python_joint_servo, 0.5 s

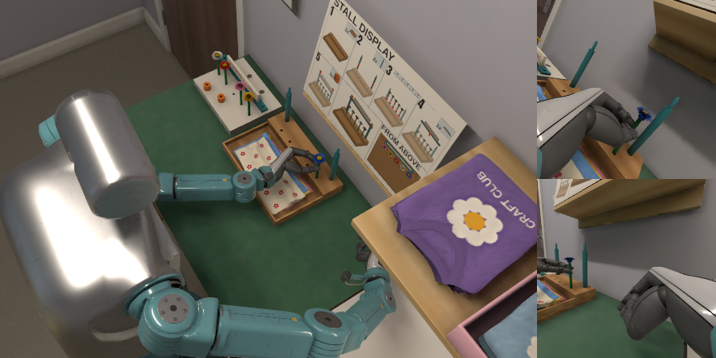R joints 76 35 -121 51 44 40 85, 611 -190 77, 8 74 -67, 90 24 37, 0, tips 21 44 80, 18 47 124, 6 44 75. L joints 22 -1 -30 74 -73 -29 163, 626 55 105, 78 -60 -20, -61 -79 -4, 3, tips 16 -37 124, 21 -56 126, 4 -55 126. Torso joints 314. Base. Camera 64 -550 1399, 28 42 -86, 85 -53 2
right.servo_j([1.332, 0.612, -2.117, 0.892, 0.772, 0.690, 1.479])
right.gripper.move(0.000)
right.move_thumb(0.021, 0.044, 0.080)
right.move_index(0.018, 0.047, 0.124)
right.move_middle(0.006, 0.044, 0.075)
left.servo_j([0.379, -0.017, -0.518, 1.285, -1.270, -0.505, 2.848])
left.gripper.move(0.003)
left.move_thumb(0.016, -0.037, 0.124)
left.move_index(0.021, -0.056, 0.126)
left.move_middle(0.004, -0.055, 0.126)
torso.move(0.314)
base.move(0.000, 0.000, 0.000)

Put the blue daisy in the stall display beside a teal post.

right.move_index(0.018, 0.047, 0.125)
left.servo_j([0.384, -0.019, -0.522, 1.245, -1.330, -0.499, 2.920])
left.gripper.move(0.000)
left.move_thumb(0.016, -0.045, 0.122)
left.move_index(0.021, -0.053, 0.124)
left.move_middle(0.004, -0.052, 0.124)
